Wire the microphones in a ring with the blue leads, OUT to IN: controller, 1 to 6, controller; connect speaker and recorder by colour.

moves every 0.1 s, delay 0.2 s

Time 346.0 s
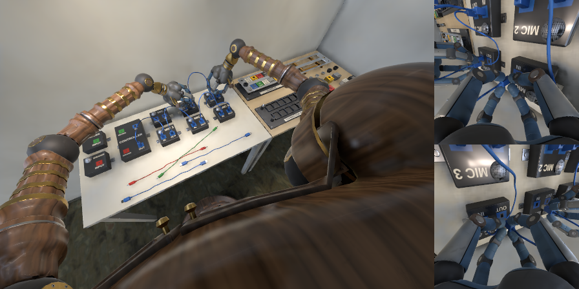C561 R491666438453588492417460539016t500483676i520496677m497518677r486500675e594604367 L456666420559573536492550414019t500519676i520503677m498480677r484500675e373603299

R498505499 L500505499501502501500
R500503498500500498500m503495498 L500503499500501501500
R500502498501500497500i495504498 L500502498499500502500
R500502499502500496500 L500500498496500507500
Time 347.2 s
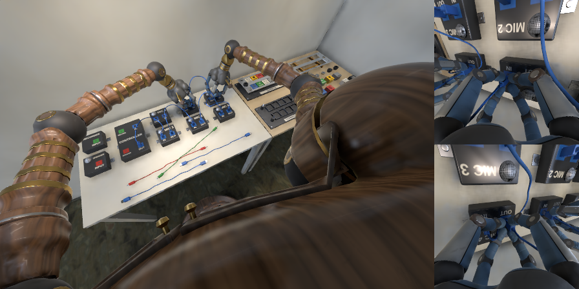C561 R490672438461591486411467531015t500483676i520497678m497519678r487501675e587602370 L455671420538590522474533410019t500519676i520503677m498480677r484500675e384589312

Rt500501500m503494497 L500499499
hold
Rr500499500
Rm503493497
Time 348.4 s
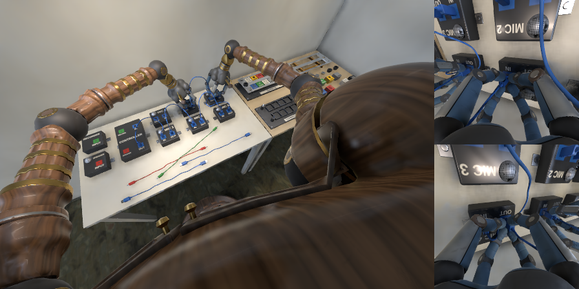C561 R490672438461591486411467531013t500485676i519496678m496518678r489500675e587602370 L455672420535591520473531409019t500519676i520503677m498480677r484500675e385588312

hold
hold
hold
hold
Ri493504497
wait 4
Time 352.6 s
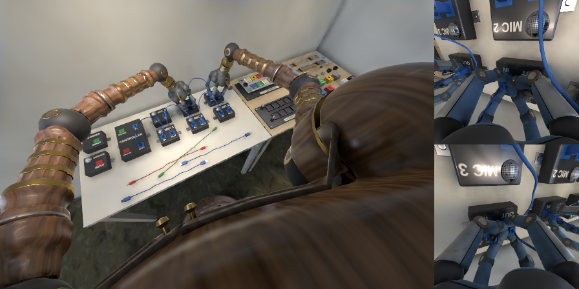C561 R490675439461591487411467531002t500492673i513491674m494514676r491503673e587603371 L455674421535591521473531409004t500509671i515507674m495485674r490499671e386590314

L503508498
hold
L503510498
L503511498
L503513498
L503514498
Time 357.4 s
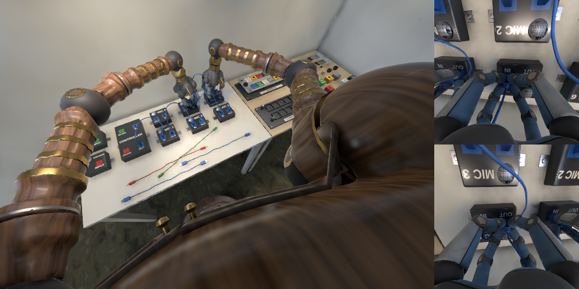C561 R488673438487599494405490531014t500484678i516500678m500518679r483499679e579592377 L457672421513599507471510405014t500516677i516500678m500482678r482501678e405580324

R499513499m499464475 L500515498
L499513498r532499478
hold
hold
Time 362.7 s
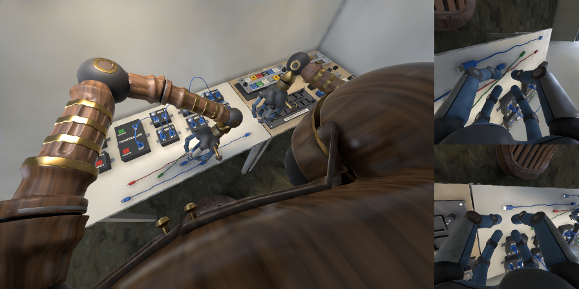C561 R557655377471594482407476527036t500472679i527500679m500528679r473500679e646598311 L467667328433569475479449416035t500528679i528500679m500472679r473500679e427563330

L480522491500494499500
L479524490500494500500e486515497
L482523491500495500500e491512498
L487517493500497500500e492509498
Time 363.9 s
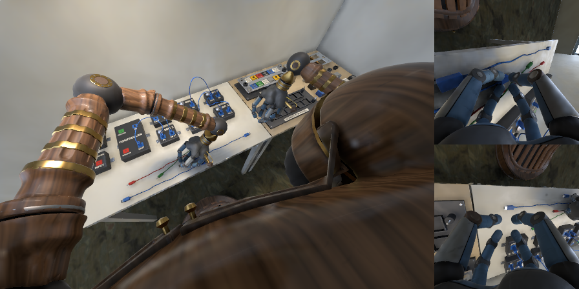C561 R557655377471594482407476527036t500472679i527500679m500528679r473500679e646598311 L455683323436569466490449414019t500518677i521502678m498480678r482500677e417572328

hold
L500497499m503505497
L500494499500500499500
L500490499502500495500
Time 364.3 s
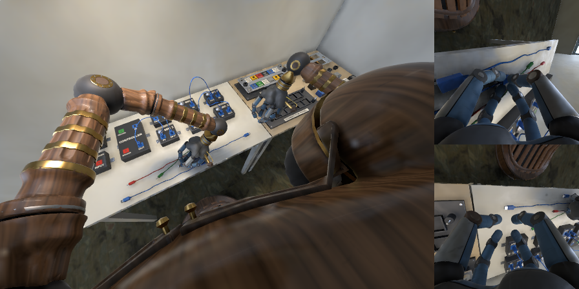C561 R557655377471594482407476527036t500472679i527500679m500528679r473500679e646598311 L455683323436569466490449415014t500515676i519503678m497482678r486500675e417573328

R499499498501500499500 L500487499505500490500
R495500496503500496500 L500488500509500484500
R491501494505500491500 L501491500511500479500e450480485
R486504491508500485500 L501492499512500476500e442483479
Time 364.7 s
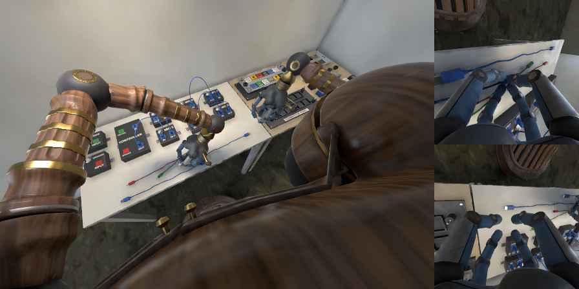C561 R556655377472594483406477527036t500472679i527500679m500528679r473500679e645598311 L455679323444578471484455412014t500515676i519504678m497482677r486500675e411569327

R481506488511500481500 L502493500513499475500e439487473
R478507486513500479500 L502495500513499474500e438495467
R478507486513500478500 L502495501513500474500
R478508486512500479500 L502496500512500475500
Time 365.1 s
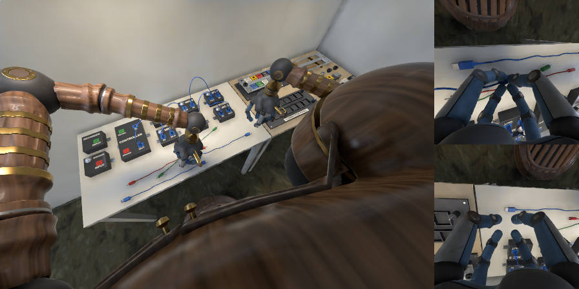C561 R552658374491599494403493525036t500472679i528500679m500528679r473500679e644593320 L457678324471595485474477406014t500515676i519504678m497482677r486500675e387561318

R479508487512500479500 L503497500512500476500
R481507488511500481500e452512553 L503497500511500478500e452519454
R482507488510500483500e450518546 L503498501510500480500
R484507488509500484500e446502548 L503499501509500482500
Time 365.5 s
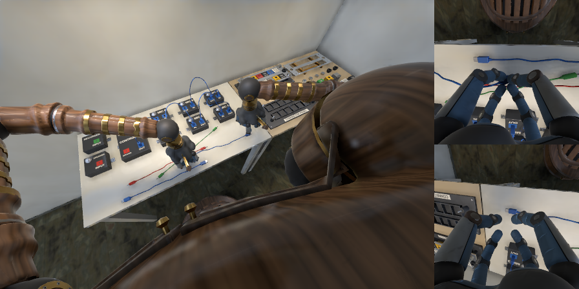C561 R543662369527595516406522526036t500472679i528500679m500528679r472500679e630590343 L461676326511599506471509405014t500515676i519504678m497482677r486500675e362565300

R485506490508499485500e441480552 L502499500508500485500
R486506491507500486500e436469551 L502499499506500488500
R487506491507500487500e431469545 L502499499505500490500
R488505492507500488500e432472537 L501500500504500493500
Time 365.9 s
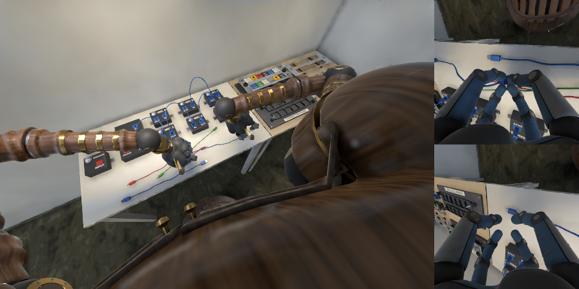C561 R537665365547583529413539530036t500472679i528500679m500528679r472500679e607590364 L463675327535592518475527407014t500515676i519504678m497482677r486500675e348573282

R489505492506501489500e433478528 L500500499503500496500
R492503494504501493500e452487516 L500499499501500498500
R496501497501500497500e480495506
Re496498501
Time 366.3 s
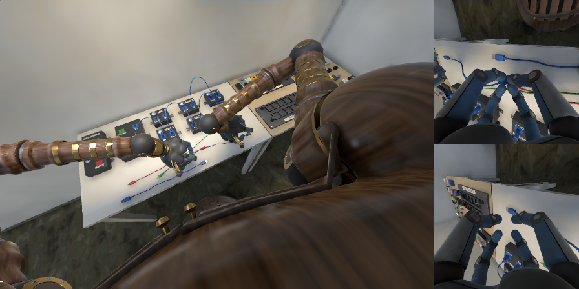C561 R533667362561570537421550535036t500472679i528500679m500528679r473500679e577578381 L464675327543588522478534409014t500515676i519504678m497482677r486500675e344578273

hold
L501500499
hold
hold
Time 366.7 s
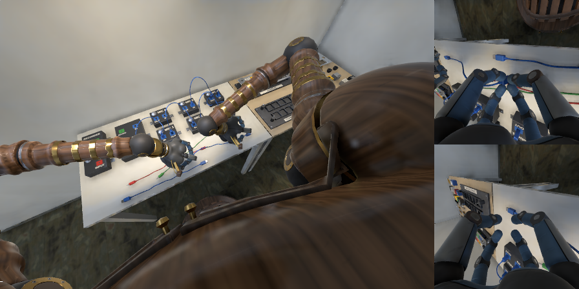C561 R532667362562569537422551535036t500472679i528500679m500528679r472500679e572576382 L464674327543588522478534409014t500515676i519504678m497482677r486500675e343578273

R500500499
hold
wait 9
R503503501500501500500e499495501
R508508503500502500500e498491501
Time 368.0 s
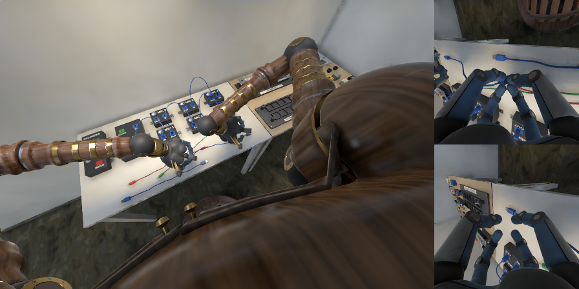C561 R532667362562569537422551535036t500472679i528500679m500528679r472500679e572577382 L464675327543588522478534408014t500515676i519504678m497482677r486500675e343579273

R514515507500503500500e497481503
R519521511500503500500e496478503
R520522512500504500500e502489500
R519521511500504501500e512500497
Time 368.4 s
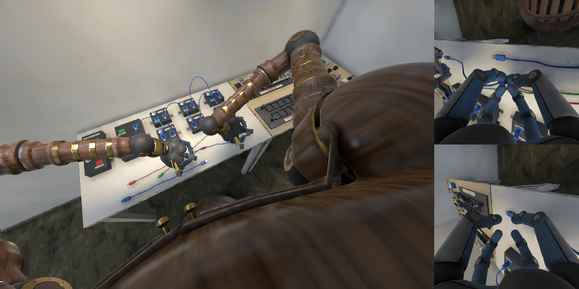C561 R537672365563569535423551538036t500472679i528500679m500528679r472500679e571572383 L464674327543588522478534408014t500515676i519504678m497482677r486500675e343578273

R515518507e511504497
R510513504500501501500t500504500i497500500m500496500r503500500
R505507501t500509500i492500500m500491500r508500500
R501502500500500500500t500507500i494500500m500493500r506500500
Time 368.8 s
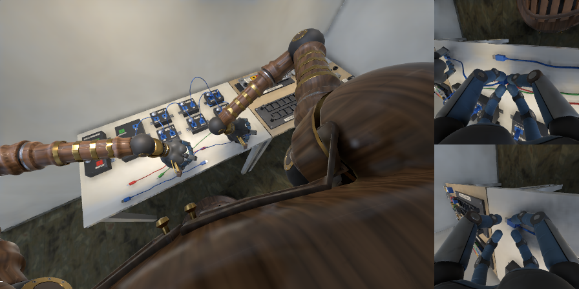C561 R544682369564569532424551541036t500472679i527500679m500528679r473500679e574571382 L464675327543588522478534408014t500515676i519504678m497482677r486500675e343579273

R500501500t500504498i494500498m500494497r506500498
Rt500502497i494500496m501493495r505500496
R500500499t500504498i491501496m501491496r507500497
R500500498t500504499r506500498
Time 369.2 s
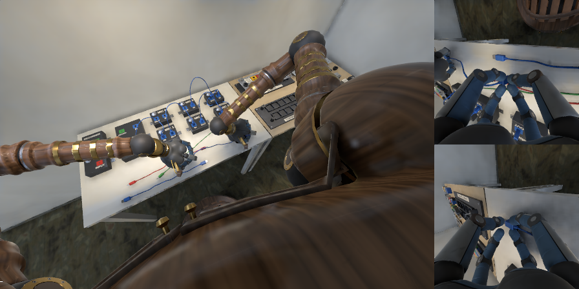C561 R545684370564570532425551541022t500480678i522499679m499521679r480500678e575572382 L464675327543588522478534408014t500515676i519504678m497482677r486500675e343579273

hold
R500500499m503494497
R500498499
R500495499
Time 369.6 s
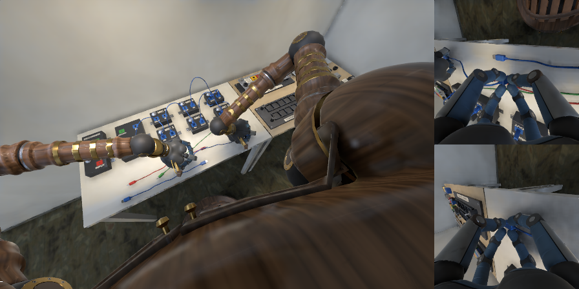C561 R545684370564570532424551541015t500484677i519497678m497519678r486500675e575572382 L464675327543588522478534408014t500515676i519504678m497482677r486500675e343579273

R500491499
R500490499
R500492499
R500495499
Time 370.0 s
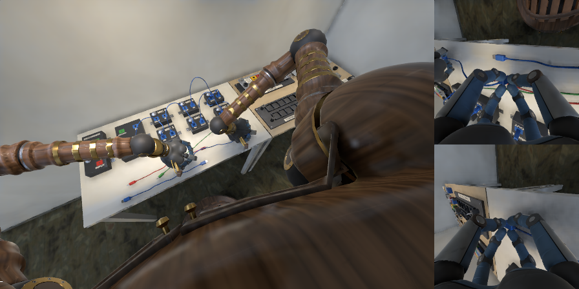C561 R545682370564570532424551541014t500484676i519497678m496518678r486500675e576571382 L464675327543588522478534408014t500515676i519504678m497482677r486500675e343579273

hold
hold
hold
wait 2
R494496498501501504500 L496498499501497500500
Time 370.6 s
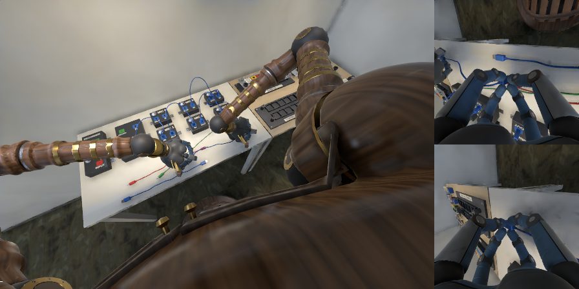C561 R545680370564570532424551541014t500484676i519497678m496518678r486500675e576569382 L464675327543588522478534408014t500515676i519504678m497482677r486500675e343579273

R486492497502502510500 L492496501501495500500
R476486496503504517500 L486493502502492500500
R467482496503506524500 L481492502503489500500
R462480495503507528500 L479491503503487499500
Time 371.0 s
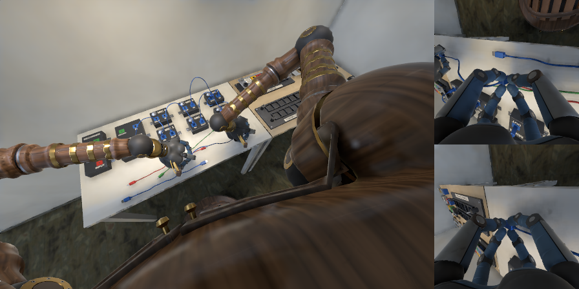C561 R542679369560574532422545543014t500484676i519497678m496518678r486500675e579568381 L462674328542587524482534408014t500515676i519504678m497482677r486500675e342580270

R460479495503508529500e538494485 L477490504503486499500
R459481494502509530500 L477490505504486499500e490510470
R458483495500509530500 L476492505504486498500e492511469
R456488494499508529500 L476495504504486498500e493514467
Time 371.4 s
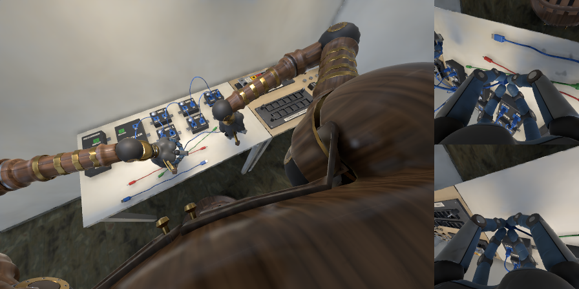C561 R523669368526592530417506555014t500484676i519497678m496518678r486500675e593564376 L451669330536585537502539408014t500515676i519504678m497482677r486500675e337583258

R453496493499508528500 L475500503504487498500
R450503492498508527500 L474504503504488497500
R448509491497508526500 L472508503504489497500
R447511491496507525500e505557482 L472509503504489497500
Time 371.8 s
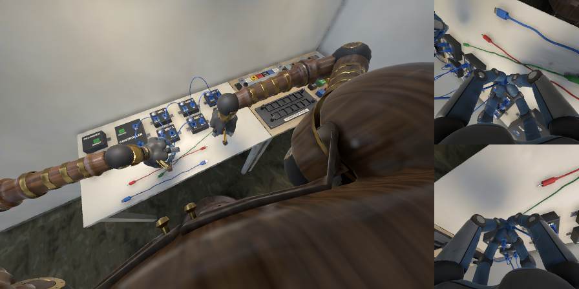C561 R502666365490596528429474566014t500484676i519497678m496518678r486500675e607573369 L440668333531582549522543413014t500515676i519504678m497482677r486500675e334590243

R447512490496507525500e502558479 L472509503504489497500
R447512490495507525500e500560475 L472509503504489497500
R447512491494506525500e497561470 L472509504504489496500
R451513492494505523500e494557470 L476510504504491496500
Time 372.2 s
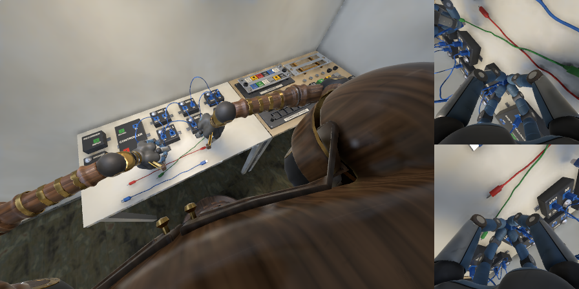C561 R477671361460588525451456575014t500484676i519497678m496518678r486500675e609598361 L427672335526577558538547420014t500515676i519504678m497482677r486500675e334598226

R457513493495504519500 L481510505504492497500
R468512496497502513500 L489510507503495498500
R479511498498501507500 L496510507501497499500
R489508500 L499507506
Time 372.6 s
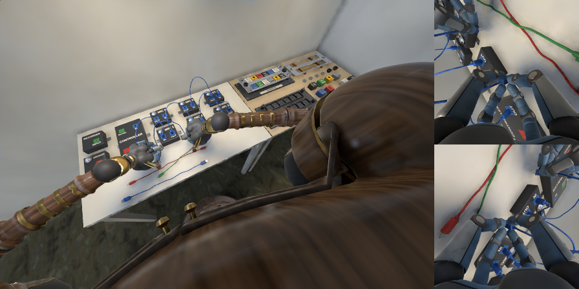C561 R456676359437575521470452582014t500484676i519497678m496518678r486500675e606621350 L417676338522573565551548429014t500515676i519504678m497482677r486500675e337606213

R495505500500500502500 L502504504
hold
hold
hold
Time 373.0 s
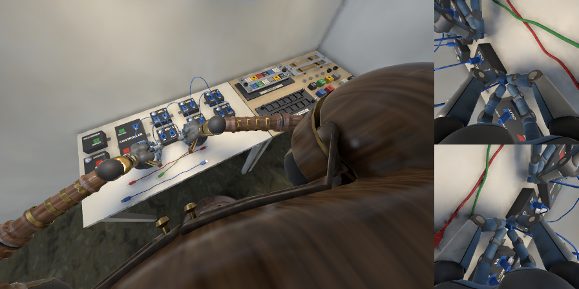C561 R452679359434572521473451583014t500484676i519497678m496518678r486500675e603628347 L417679340521572566552548430014t500515676i519504678m497482677r486500675e339610213

hold
hold
hold
hold
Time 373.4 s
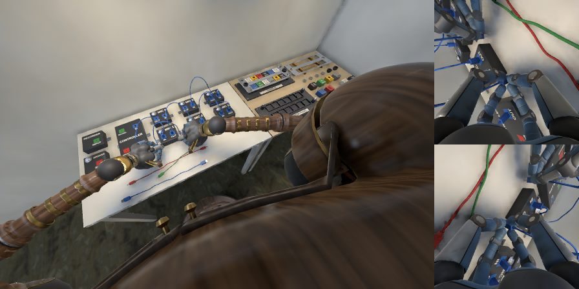C561 R452679359434572521473451583014t500484676i519497678m496518678r486500675e603628347 L417679341521572566552548430014t500515676i519504678m497482677r486500675e339611213

L501499500
R501500500
hold
R501499499
hold
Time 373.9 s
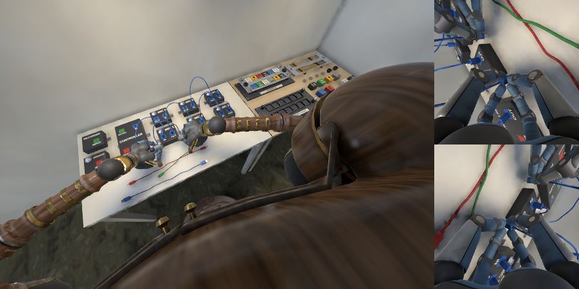C561 R452679359434572521473451583014t500484676i519497678m496518678r486500675e603628347 L417679341521572566552548430014t500515676i519504678m497482677r486500675e339611213

hold
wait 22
R498503501501497501500i496503498m504496498r499500501 L501502503502501500500t500500501i497496498m503504499r499500501
R495506502502495502500t500499500r498500501 L502505506503503500500t500501501m503503499
R494505502501495500500t500498501i498503499m504498499r497500501 L502504506501503501500t500502501i498496499m503502499r497500501
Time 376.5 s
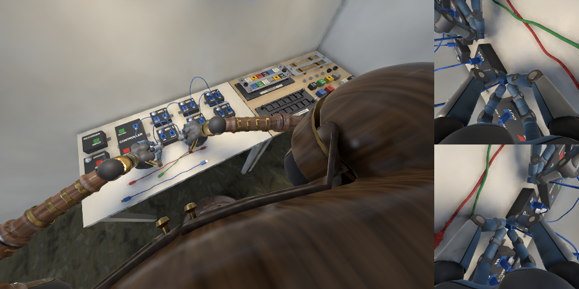C561 R452679359433572520473451583014t500484676i519497678m496518678r486500675e603628347 L417679341521572566552549430014t500515676i519504678m497482677r486500675e339611213

R495502502499497497500t500496502i500503500m504501500r495500502 L501502505498501502500t500504501i501497500m503499500r495500502
R497499501497499492500t500495502i502503501m504503501r493500503 L501500504493500503500t500506502i502497501m503497501r493500503e492482530
R498497500496500487500i502503501m503503501 L501498502488500504500e489470544
R498497500496500485500i502504501m504503501 L501497502485500505500i501497501m503498501
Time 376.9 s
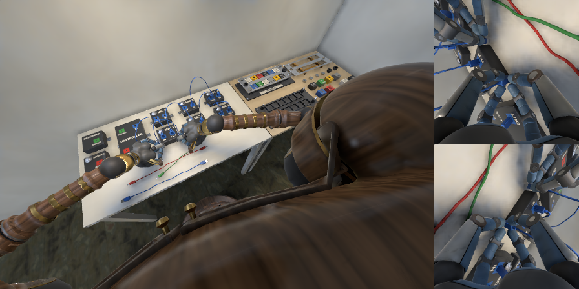C561 R449681360434573516466452581018t500481678i520497678m497519678r483500677e601625351 L417681344522573565549549428019t500518677i521502678m497480678r482500677e339611217

R498497501496500486500i501504501e469477531 L501497502486500505500m503499501
R499497500497500491500i501504500 L501497501491500503500m503499500
L501497500496500501500i500498500
Rm502500500
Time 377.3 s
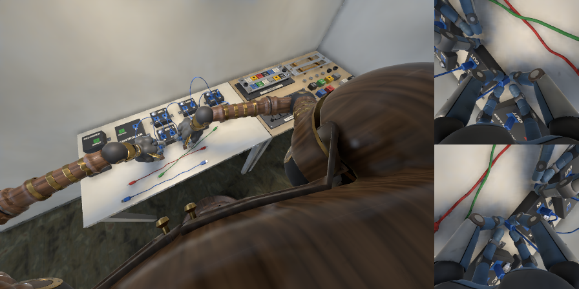C561 R449681360450586511458464583024t500479679i523499679m499523679r478500679e589616363 L418681344517585549546537420025t500522679i523501679m499477679r478500679e335598234

Li499498500m502501499
Ri498502500 Li499498500
Rm502499500 Lm502502499
Ri498502499
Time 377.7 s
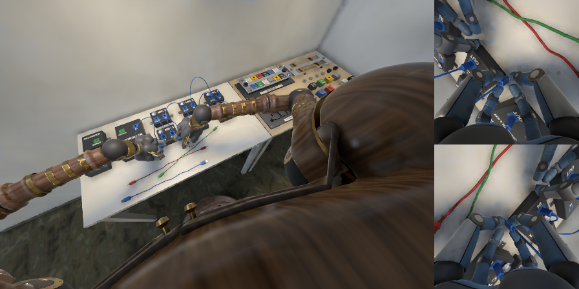C561 R449681360451587511457465583025t500478679i524501679m500523679r478500679e587615365 L418681344517586548546536419026t500522679i523500679m500476679r478500679e335596238

Ri498502499m502498500 Li498498499m502502500
hold
Ri498501499m502497499 Lm502503500
Li498498499m502503499
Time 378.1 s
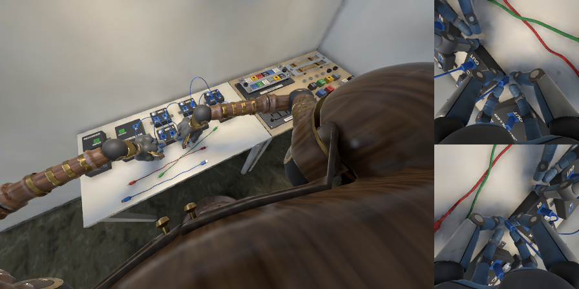C561 R449681360451587511457465584025t500478679i523500679m500524680r478500679e587615365 L418681344517586548546536419026t500522679i523500680m500477679r478500679e335596238

Rm503497498
Ri497502499 Li497498498
hold
Lm502503498
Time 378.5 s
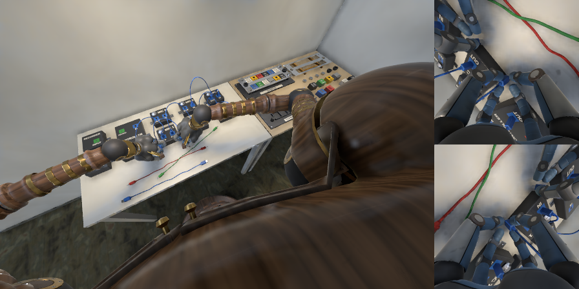C561 R449681360451587511457465584025t500478679i523500679m500523679r478500679e587615365 L418681344517586548546536419025t500522679i523500679m500477680r478500679e335596238

Rm502497498
hold
Ri497502498
Rm502497499
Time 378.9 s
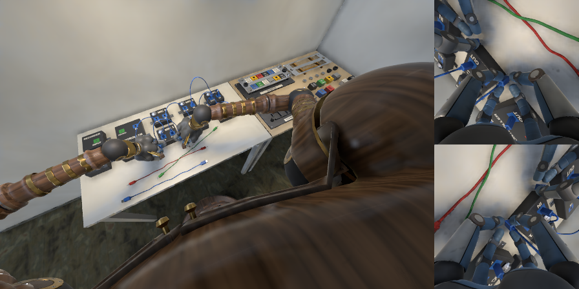C561 R449681360451587511457465584025t500478679i523500679m500523679r478500679e587615365 L418681344517586548546536419025t500522679i523500679m500478679r478500679e335596238

Ri496502498
Rm502496499 Li497497499
Li496497499m502504499
hold
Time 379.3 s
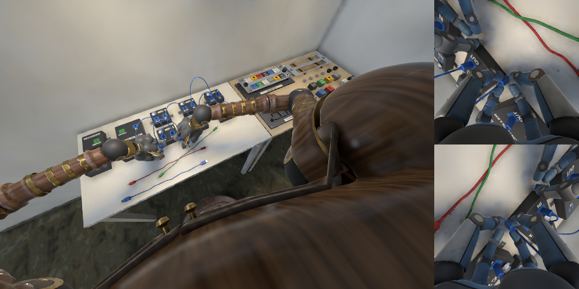C561 R449681360451587511457465584025t500478679i522500679m500523679r478500679e587615365 L418681344517586548546536419025t500522679i523500679m500477679r478500679e335596238

Lm502504498
hold
R503496499500499500500 L501497498
R506490499500498499500 L501491496500502500500i496498498
